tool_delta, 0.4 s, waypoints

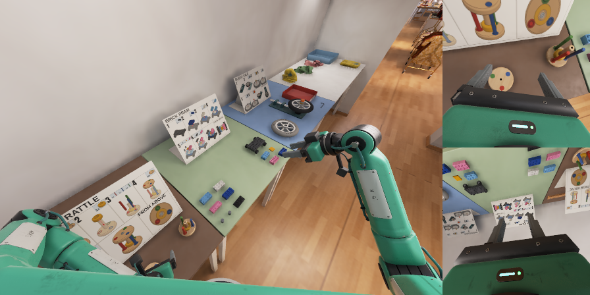R 252 436 418, -54 69 48, -67 -1 -74, 50. L -236 720 126, -28 78 56, 90 1 44, 104. Base. Camera 1603, 0 71 70, 100 0 0

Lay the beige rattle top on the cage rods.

R500501499500500500500 L463465501506514492500
